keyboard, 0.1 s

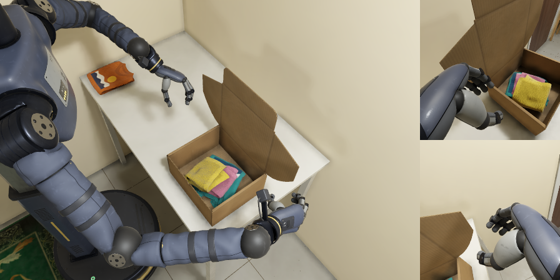R 204 857 420, 0 62 79, 100 0 -1, 46, tips 15 16 124, 21 78 125, 4 77 125, -12 78 121, -27 80 109. L -112 883 803, 10 87 -48, -99 4 -14, 46, tips 15 -16 125, 21 -77 125, 4 -78 125, -12 -78 121, -27 -80 109. Base. Camera 1933, 0 81 59, 100 0 0

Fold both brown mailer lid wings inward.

R> d3 w3 L> a2 r2 w11 k2 q3 l1
